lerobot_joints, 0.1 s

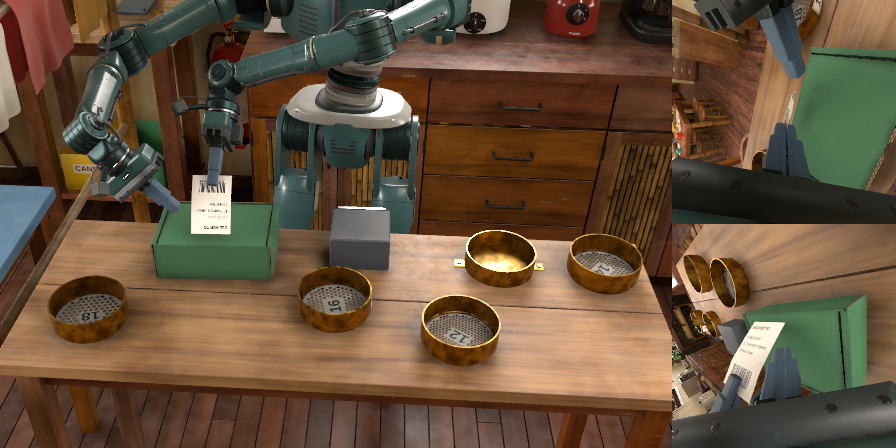R joints 68 45 -70 60 -63 85 0, 543 -247 155, -10 67 -74, 12 -73 -68, 0. L joints 96 -22 -111 73 -125 79 22, 493 -178 188, 72 3 -69, -68 -10 -72, 0. Torso joints 478. Base. Camera 1724 286 1010, -80 -14 -58, -18 98 1
{"right_j1.pos": 68.1, "right_j2.pos": 44.8, "right_j3.pos": -69.5, "right_j4.pos": 60.1, "right_j5.pos": -63.0, "right_j6.pos": 84.5, "right_j7.pos": 0.1, "right_grip.pos": 0, "left_j1.pos": 95.6, "left_j2.pos": -21.6, "left_j3.pos": -111.4, "left_j4.pos": 73.4, "left_j5.pos": -125.1, "left_j6.pos": 78.8, "left_j7.pos": 22.2, "left_grip.pos": 0, "t1.pos": 478.3, "forward.pos": 0.0, "left.pos": 0.0, "turn_left.pos": 0.0}

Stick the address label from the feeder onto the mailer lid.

{"right_j1.pos": 68.1, "right_j2.pos": 44.8, "right_j3.pos": -69.5, "right_j4.pos": 60.1, "right_j5.pos": -63.0, "right_j6.pos": 84.5, "right_j7.pos": 0.1, "right_grip.pos": 0, "left_j1.pos": 95.2, "left_j2.pos": -21.6, "left_j3.pos": -111.8, "left_j4.pos": 73.3, "left_j5.pos": -125.5, "left_j6.pos": 78.6, "left_j7.pos": 22.6, "left_grip.pos": 0, "t1.pos": 478.2, "forward.pos": 0.0, "left.pos": 0.0, "turn_left.pos": 0.0}
